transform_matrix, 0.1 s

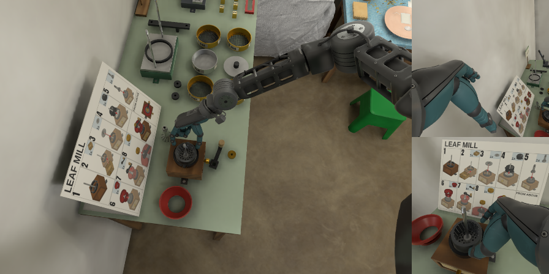R 541 -335 108, 2 51 -86, 100 -3 1, 42, tips 15 7 124, 15 86 126, 6 43 74, -10 40 66. L 650 40 703, 3 -33 -94, -77 60 -23, 96, tips 15 12 123, 21 -106 124, 4 -106 125, -13 -107 122. Camera 439 7 1022, 4 -38 -92, -99 -12 1
right matrix: 0.016 1.000 0.024 0.541 0.860 -0.026 0.510 -0.335 0.510 0.013 -0.860 0.108; gripper: 0.042; thumb: 0.015 0.007 0.124; index: 0.015 0.086 0.126; middle: 0.006 0.043 0.074; ring: -0.010 0.040 0.066
left matrix: -0.642 -0.767 0.028 0.650 -0.730 0.599 -0.329 0.040 0.235 -0.231 -0.944 0.703; gripper: 0.096; thumb: 0.015 0.012 0.123; index: 0.021 -0.106 0.124; middle: 0.004 -0.106 0.125; ring: -0.013 -0.107 0.122

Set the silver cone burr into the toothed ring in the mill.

right matrix: 0.118 0.989 0.089 0.555 0.842 -0.147 0.520 -0.363 0.527 0.014 -0.850 0.117; gripper: 0.026; thumb: 0.015 0.021 0.124; index: 0.015 0.076 0.126; ring: -0.010 0.041 0.065
left matrix: -0.641 -0.767 0.027 0.650 -0.730 0.599 -0.328 0.040 0.235 -0.231 -0.944 0.703
